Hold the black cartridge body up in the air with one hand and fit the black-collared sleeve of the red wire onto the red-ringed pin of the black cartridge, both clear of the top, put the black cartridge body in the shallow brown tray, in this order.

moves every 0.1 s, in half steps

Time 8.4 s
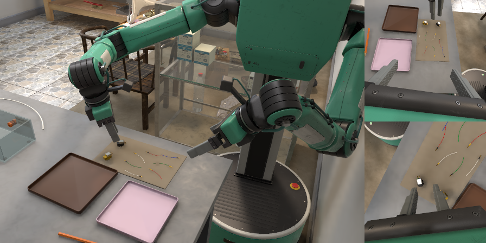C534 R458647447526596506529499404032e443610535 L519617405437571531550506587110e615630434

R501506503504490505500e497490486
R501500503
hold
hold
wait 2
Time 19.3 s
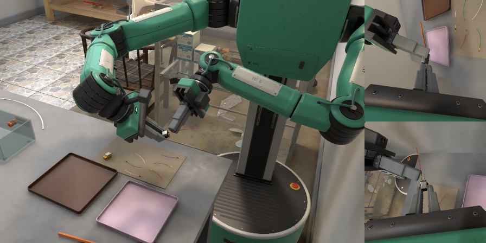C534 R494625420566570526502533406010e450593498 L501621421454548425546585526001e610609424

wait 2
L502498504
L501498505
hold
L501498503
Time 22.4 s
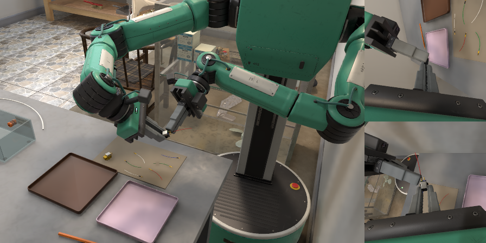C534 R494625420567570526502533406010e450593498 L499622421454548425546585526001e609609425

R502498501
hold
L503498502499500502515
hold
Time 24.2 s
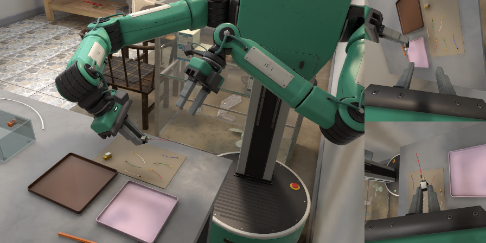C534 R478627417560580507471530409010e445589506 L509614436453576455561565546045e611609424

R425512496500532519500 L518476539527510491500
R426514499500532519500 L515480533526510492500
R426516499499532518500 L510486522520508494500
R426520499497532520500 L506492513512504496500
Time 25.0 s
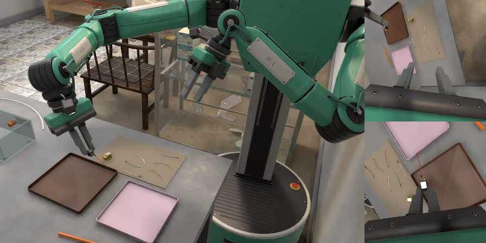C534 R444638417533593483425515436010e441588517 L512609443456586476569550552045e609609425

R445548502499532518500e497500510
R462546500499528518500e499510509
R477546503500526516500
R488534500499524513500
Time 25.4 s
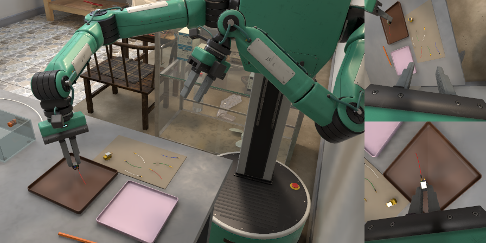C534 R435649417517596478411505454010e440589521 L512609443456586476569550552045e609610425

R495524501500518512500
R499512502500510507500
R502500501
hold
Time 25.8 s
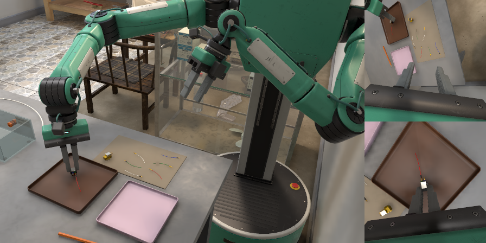C534 R434653417509597476407500463010e440589521 L512609443456586476569550552045e609610425

hold
R502500501
R502504501
R503506502
R503506502
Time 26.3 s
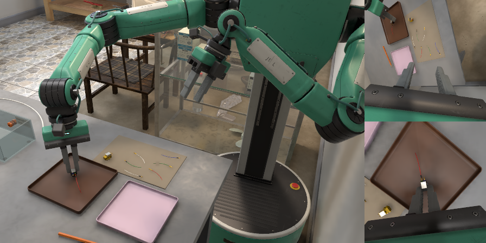C534 R434654417509597476407500462010e440590521 L512609443456586476569550552045e609610425

R502506501
R502504501
R503504502
R503502502
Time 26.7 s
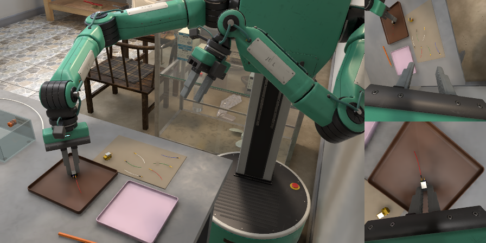C534 R434656417509597476407500462010e440590521 L512609443456586476569550552045e609610425

R502502501
R502502501
R502496501
hold
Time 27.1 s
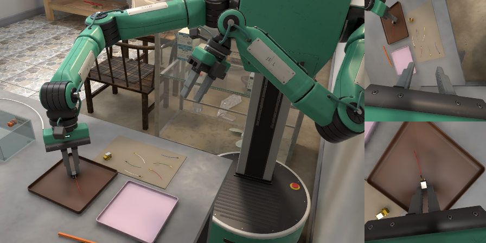C534 R434656417509597476407500462010e440590521 L512609443456586476569550552045e609610425

hold
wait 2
R503498502
R503498502500500500520
hold
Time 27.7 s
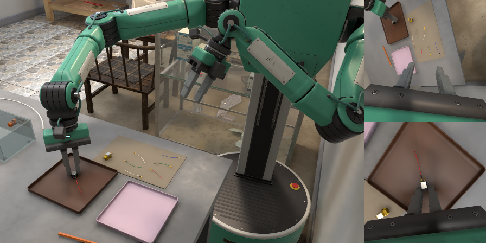C534 R434656417510597476407500462024e440590521 L512609443456586476569550552045e609610425

hold
hold
R502496501
R502484501
R503470502
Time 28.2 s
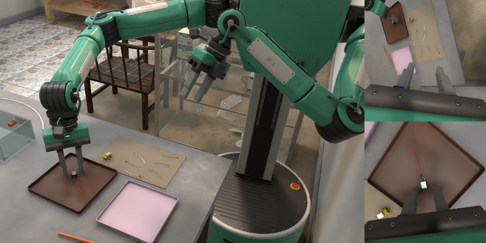C534 R434655417510597477407500462030e440590521 L512609443456586476569550552045e609610425

R506452506
R508436510499500502520
R516422519
R527414533
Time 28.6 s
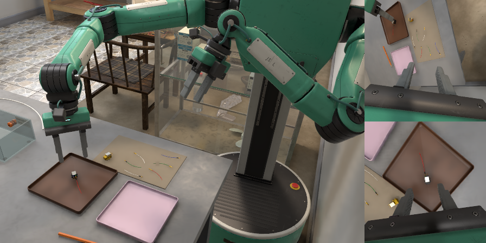C534 R436642419509597476407499462050e439586525 L512609443456586476569550552045e609610425

R529428537
R527452533
R518476520
R509490508
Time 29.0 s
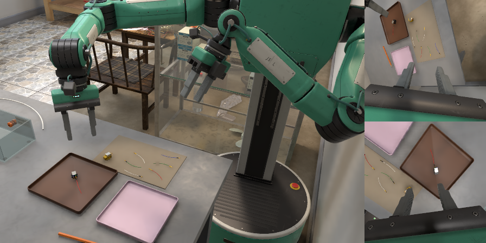C534 R441631425509597476407499462050e437582531 L512609443456586476569550552045e609610425

hold
hold
hold
hold
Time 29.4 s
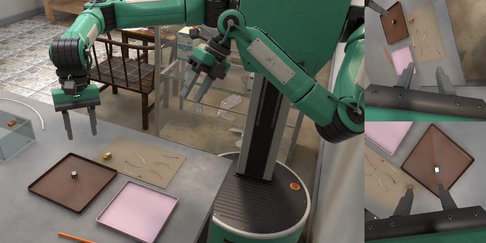C534 R441631425509597476407499462050e437582531 L512609443456586476569550552045e609610425

hold
R502498501
hold
hold
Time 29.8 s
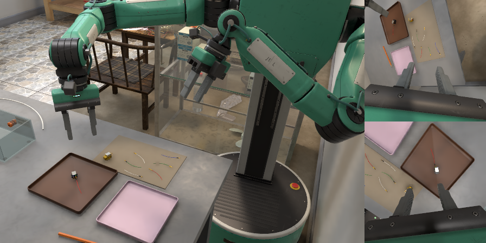C534 R441631425509597476407499462050e437582531 L512609443456586476569550552045e609610425

hold
hold
hold
hold
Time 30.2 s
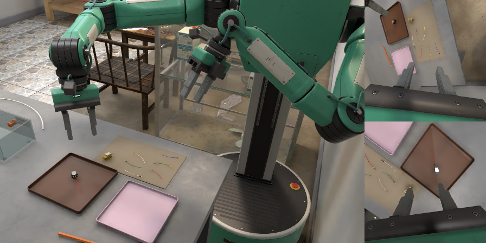C534 R441631425509597476407499462050e437582531 L512609443456586476569550552045e609610425

done
